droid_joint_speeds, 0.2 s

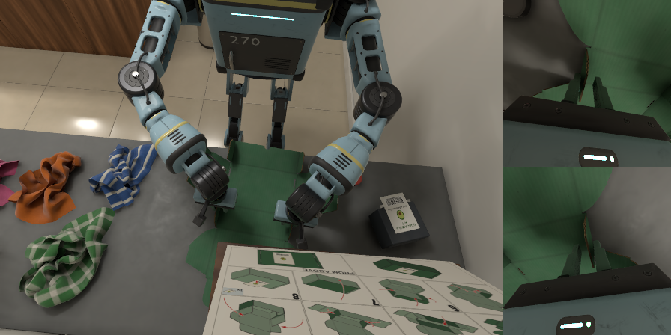R joints 99 12 -93 60 -94 79 -127, 587 -71 52, 0 5 -100, -8 -100 -5, 24. L joints 101 15 -97 53 93 -80 33, 610 141 53, -5 -4 -100, -8 -100 4, 24. Torso joints 467. Base. Camera 858 29 896, -44 -2 -90, -10 99 3

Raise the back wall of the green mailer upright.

[-0.01, -0.04, -0.10, 0.02, -0.09, 0.06, 0.09, 0.78, -0.05, -0.14, -0.05, -0.29, -0.02, -0.13, -0.16, 0.78, 0.000, 0.000, 0.000, 0.00]
